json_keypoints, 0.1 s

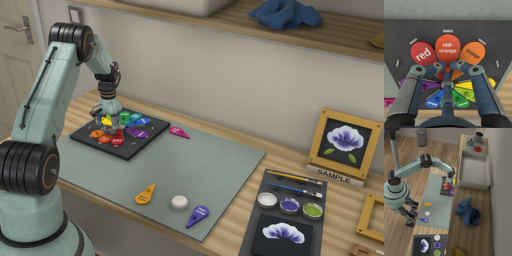R 520 236 52, -5 0 -100, 49 87 -2, 9, tips 0 -13 146, 11 6 146, -11 5 146. Base. Camera -472 -698 912, 73 42 -54, 50 -86 1
{"arm": {"points": [525.8, 236.0, 171.4, 512.9, 223.3, 51.9, 527.1, 248.6, 51.2], "thumb": [0.0, -12.9, 146.3], "index": [10.8, 6.0, 146.0], "middle": [-11.1, 5.4, 145.7]}, "base": [0.0, 0.0, 0.000]}

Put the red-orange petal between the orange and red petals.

{"arm": {"points": [525.8, 235.9, 174.5, 511.3, 220.4, 55.1, 528.7, 251.5, 54.2], "thumb": [0.0, -16.9, 146.3], "index": [14.3, 8.1, 146.1], "middle": [-15.2, 7.9, 145.8]}, "base": [-0.2, 0.2, 0.000]}
